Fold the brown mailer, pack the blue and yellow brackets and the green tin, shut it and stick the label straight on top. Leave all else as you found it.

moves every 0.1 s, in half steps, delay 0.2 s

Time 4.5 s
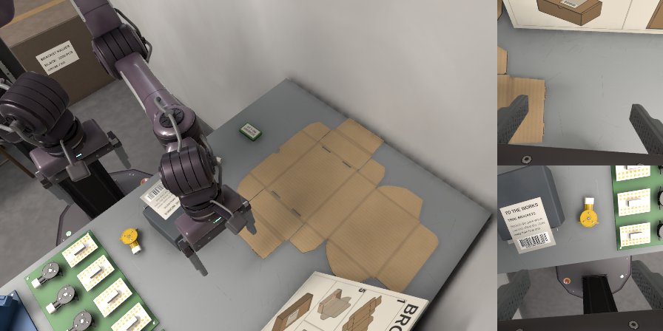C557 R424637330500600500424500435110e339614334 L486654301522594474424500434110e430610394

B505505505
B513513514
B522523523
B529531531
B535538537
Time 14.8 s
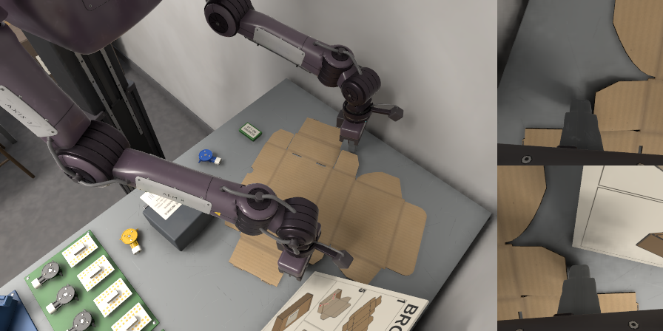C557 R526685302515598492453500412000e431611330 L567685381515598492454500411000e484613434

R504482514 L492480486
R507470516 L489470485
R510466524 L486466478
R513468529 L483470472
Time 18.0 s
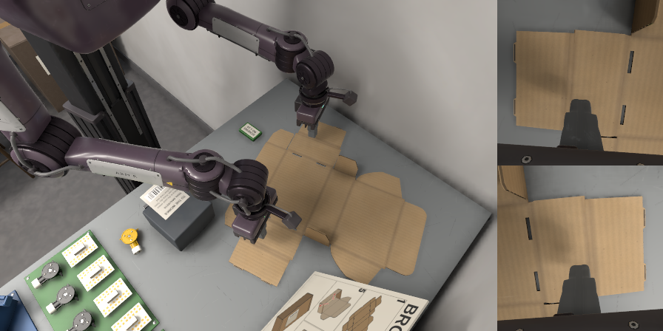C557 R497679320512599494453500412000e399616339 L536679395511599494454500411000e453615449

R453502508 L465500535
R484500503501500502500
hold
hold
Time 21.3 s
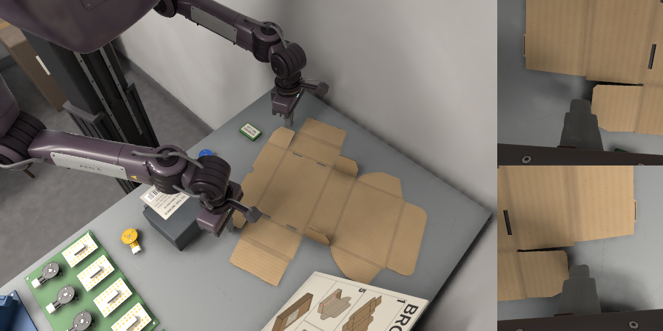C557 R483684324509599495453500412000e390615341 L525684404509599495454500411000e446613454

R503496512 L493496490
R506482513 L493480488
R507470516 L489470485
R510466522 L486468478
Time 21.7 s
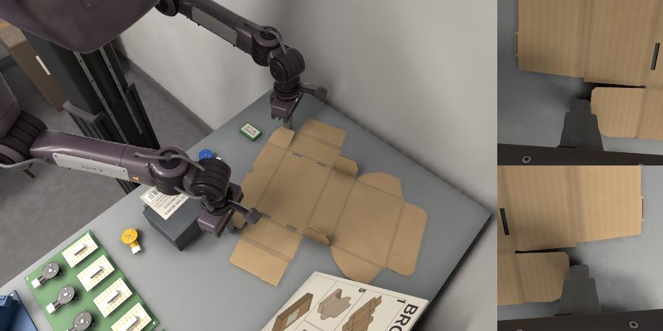C557 R484685325509599495453500412000e391615340 L524685402509599495454500411000e447613455

R512468527 L483470472
R517472534 L480474465
R520480539 L476478460
R521490543 L474490457
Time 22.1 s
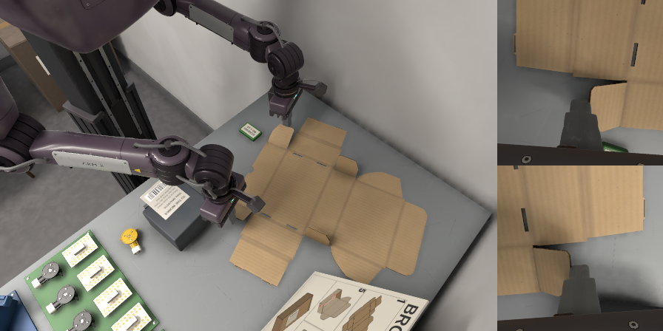C557 R486678329509599495453499412000e392615338 L522678398510599496454500411000e446613455

R521494543 L479494457
R521500543 L477502458
R520510541 L475510459
R516522537 L478522466
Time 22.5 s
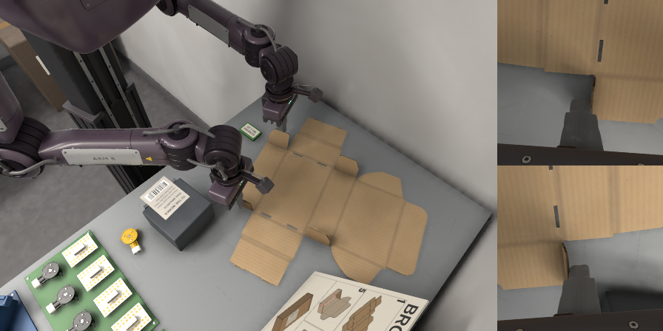C557 R491676338509599495453500411000e397616336 L518676389509599495454500411000e450613456

R511532530 L484532474
R506536519 L490536483
R503534507 L494534492
R499526503 L497526499
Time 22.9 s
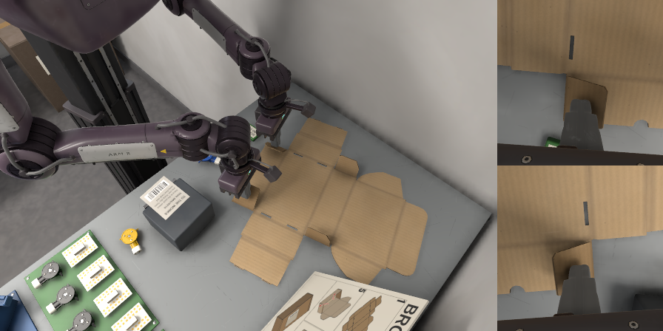C557 R495682346509599495453500412000e401616336 L514682382509599495454500411000e455614456

R497518499 L499516503
R497510497 L499508503
R496502495 L500504504
R491486491 L502488510
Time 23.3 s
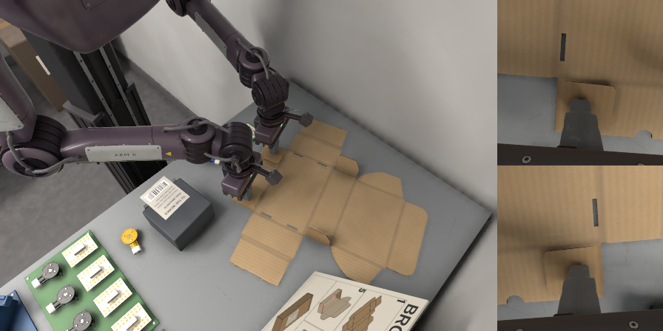C557 R495686346510599495453500412000e402616338 L513686381509599494454499411000e456614456

R488470483 L506470519
R484462474 L511462526
R482466464 L517468534
R489482450 L533480536
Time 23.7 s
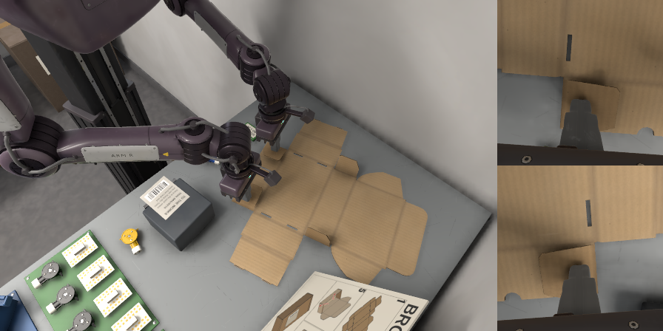C557 R494682344509599495453500412000e398616337 L515682384509599495454499411000e453614456

R504494439 L551492532
R521498429 L570500524
R530500425 L576500519
R526500440 L562498512
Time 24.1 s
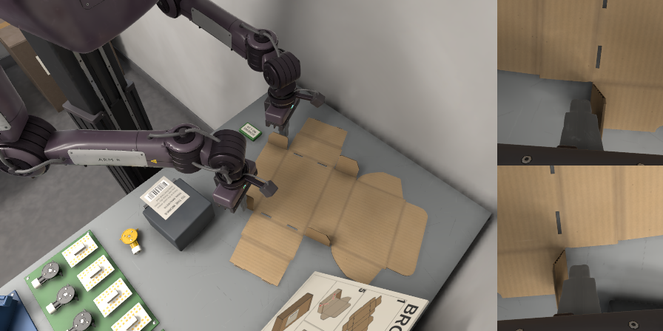C557 R493678332509599495453500412000e399616338 L524679391509599495454499411000e452615451

R516498462 L540498506
R504498483 L518498505
R498498496
hold
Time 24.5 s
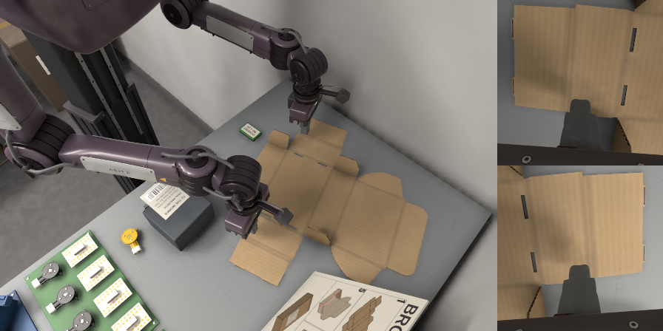C557 R498679320509600495453500412000e404616339 L536679393509599495454499411000e456616445

hold
hold
hold
R500498500 L500500500
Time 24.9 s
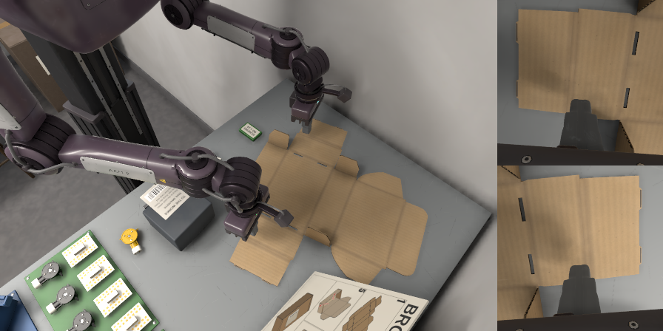C557 R498679320509599495453500412000e404616339 L536679393509599495454500411000e456616445

R500498500 L500500500
R500500500
L500498500
hold
hold
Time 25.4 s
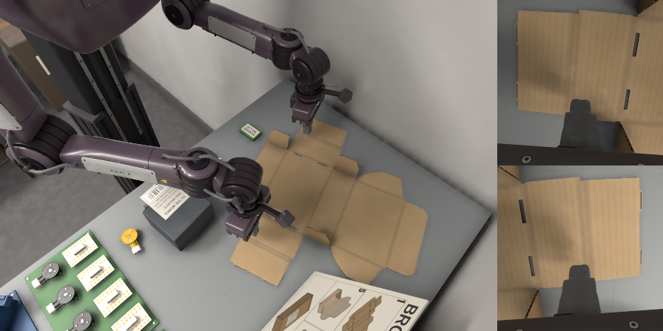C557 R499679320509599495453500412000e404616338 L537679393509599495454500411000e457616445

R499500472504500498540 L523500518496500502540
R501500443507500497540 L549500533493500503540
R501502432509500496540 L557502536491500504540
R500504436508500494540 L555504535491500504540
R498510451507500495540 L542508530493500503540
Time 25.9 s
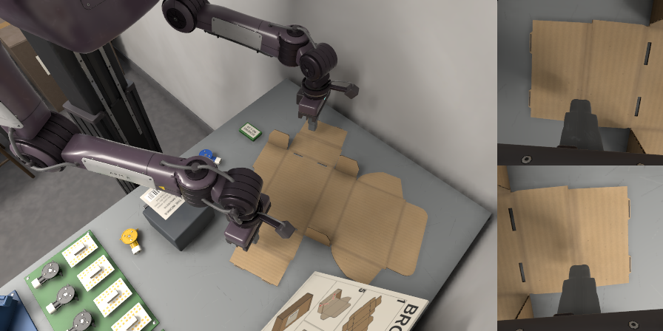C557 R499679312511599499453504412000e408616342 L544679398507599491454496411000e459616438

R498514466505500496526 L529514520496500502538
R499522483 L514520511498500501500
R498526495500502500500 L502526505
R499522498 L497524499
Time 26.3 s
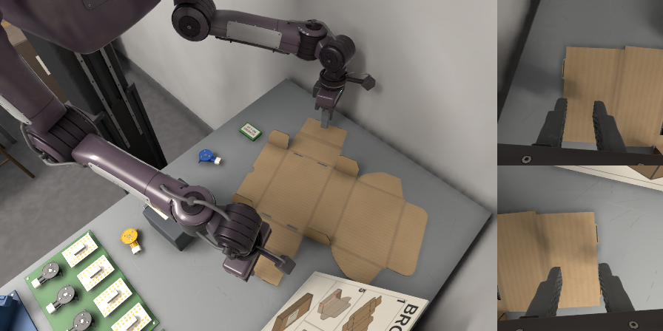C557 R499682302514599504454510412044e413616344 L552682403505599487454490412042e465616434

R499518503 L497518497
R502510510 L494508492
R505502515 L492502486
R506500515 L491502484
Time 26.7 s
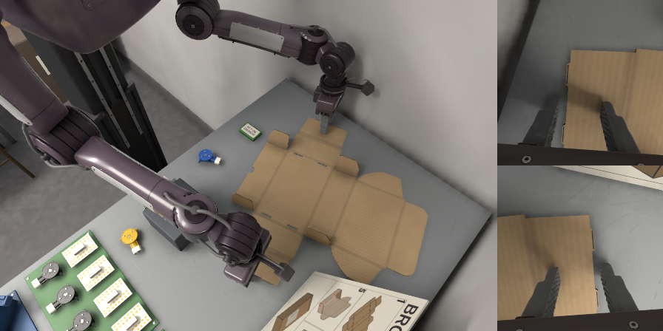C557 R499687303514599504453510412044e413616343 L552687403505599487454490412044e466616436

R505500511 L493500488
R503498507 L493498490
R503494507 L493494490
R501484508 L492486492
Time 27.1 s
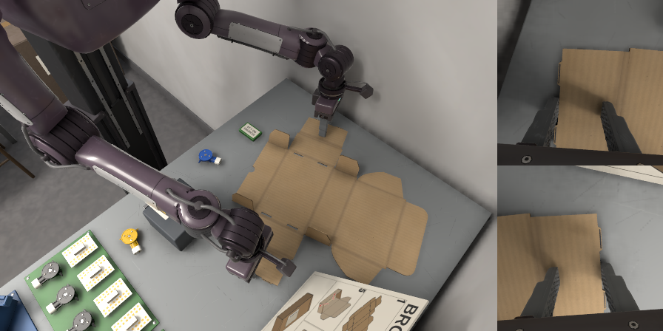C557 R500687304513599503453509412045e413616342 L552687401505599488454491412045e465616436

R502476510 L492478492
R505470515 L491470489
R506464519 L488466483
R510464524 L485464476
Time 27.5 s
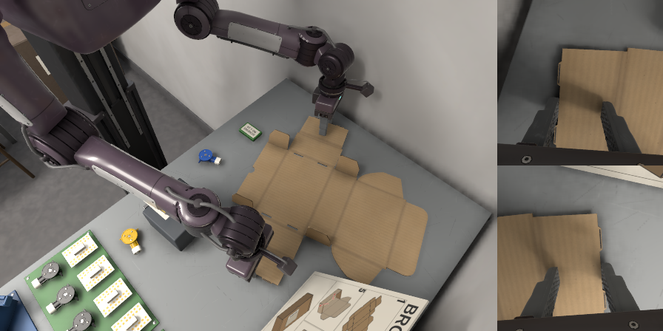C557 R501682304513599502453508412045e412616343 L551682401505599488454491412046e464616435

R512466527 L483466472
R516468532 L481470467
R514474527 L484476474
R502492504 L497492497
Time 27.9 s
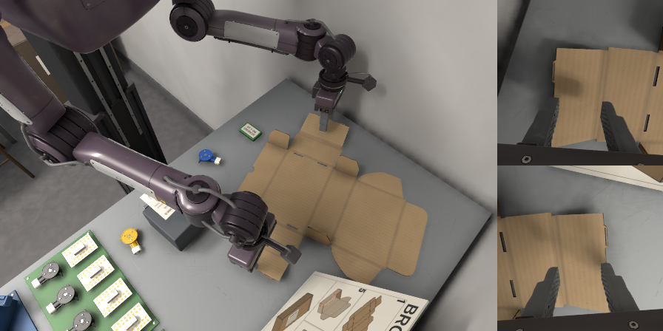C557 R502676309513599503453509412044e412616344 L549676397505599487454491412044e462616432

R487512481 L507510521
R483520472 L513520529
R483522472 L514522527
R484510474 L514508527
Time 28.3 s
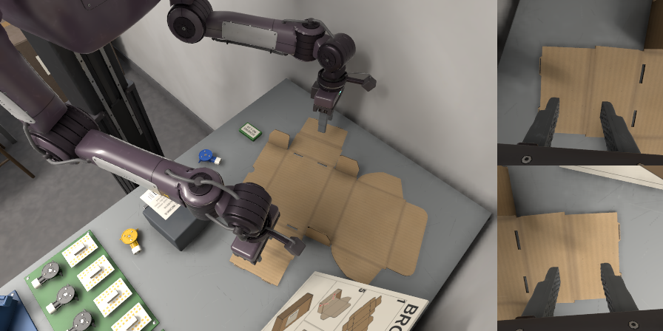C557 R502676308513599504453510412044e413616344 L550677398505599487454490412044e462616432

R485496476 L511494526
R489492485 L505492515
hold
hold
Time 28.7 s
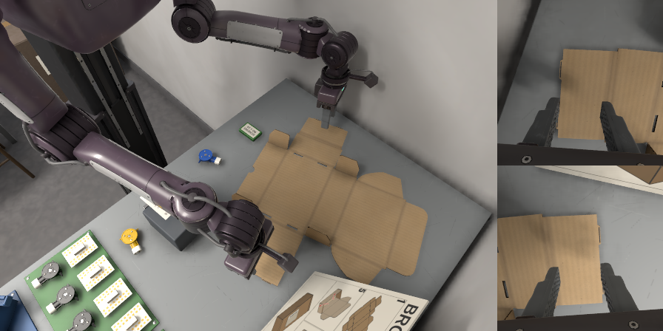C557 R500677303514599504453510412044e413616344 L552677403505599486454490412044e464616432

hold
R499514498 L499514503
R497528499 L500528504
R497534497 L500534504
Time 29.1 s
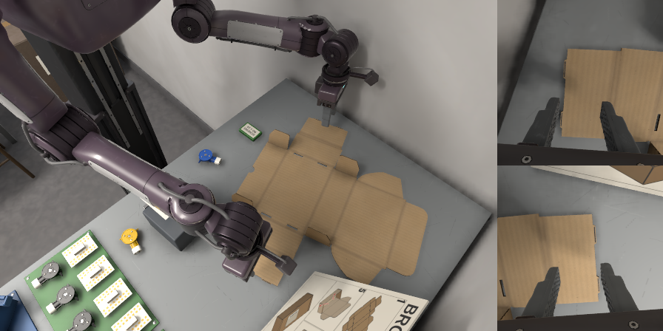C557 R500678303514599504453510412044e413616344 L552679403505599487454490412044e464616432

R497532497 L499532503
R497526499 L498526501
R499518503 L497518499
R501510508 L493508494
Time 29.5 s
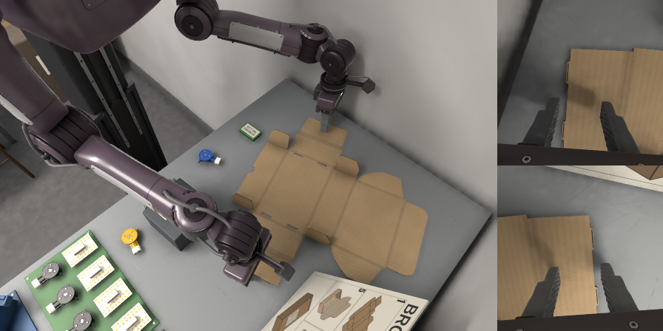C557 R499686302514599504453510412044e413616343 L553686403505599487454490412044e465616435

R503502512 L491502489
R504500514500498500500 L490502487
R505500511 L492502486
R503500507
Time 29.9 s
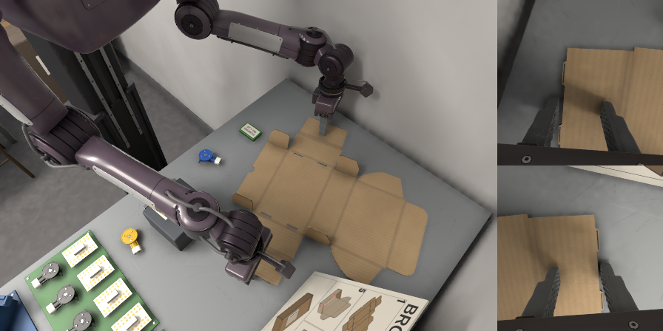C557 R500687304513599503453509412044e413616343 L552687402505599487454491412044e465616436

hold
hold
R501500508 L493500490
R502498510 L493500488
R503496512 L493498488
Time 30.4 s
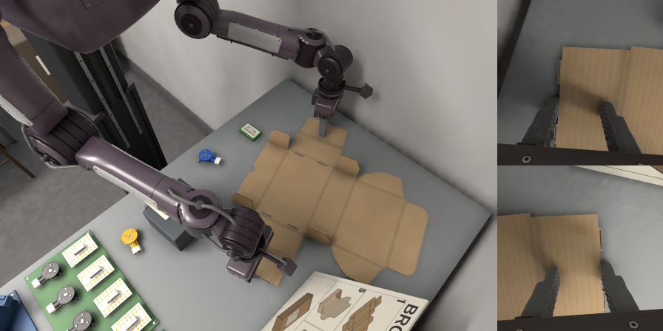C557 R500687304513599503453509412045e413616342 L551687402505599488454492412045e465616436

R503494512 L491494489
R503492512 L491492489
R503490512 L493492488
R503488512 L493490490
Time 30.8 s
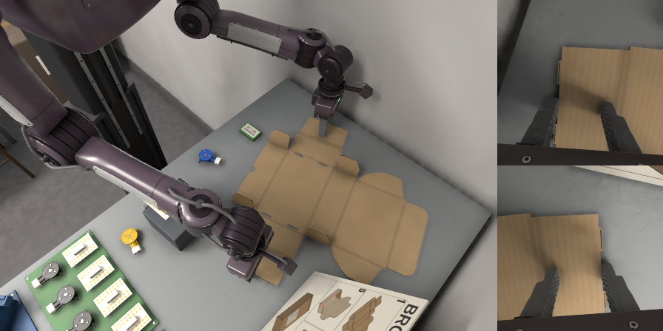C557 R500686304513599502453508412046e413616342 L551686401505599488454492412046e465616436

R505488511 L493486490
R506484513 L491484489
R506482513 L491484489
R504488514 L493490490
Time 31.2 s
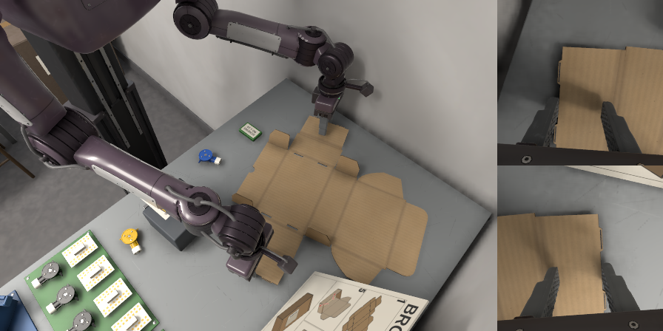C557 R500684304513599502453508412045e413616342 L551684401506599488454492412046e464616435

hold
L494500492
hold
R505498511 L491498491
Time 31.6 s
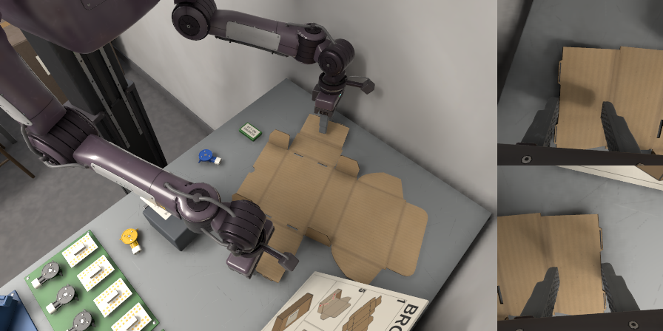C557 R501682305513599502453508412045e412616343 L551682401505599488454492412046e464616435

R506488515 L490488487
R509476520 L488478483
R510472524 L486474478
R512474527 L484474474
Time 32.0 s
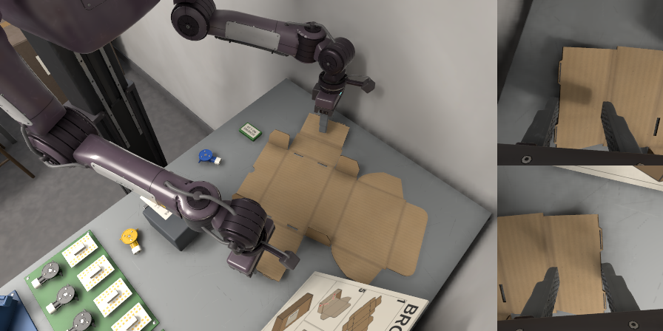C557 R501679306513599502453508412045e412616343 L550679400506599488454492412045e463616434

R514476531 L483476471
R514480531 L483482472
R503498512 L494500492
R492516486 L506518515
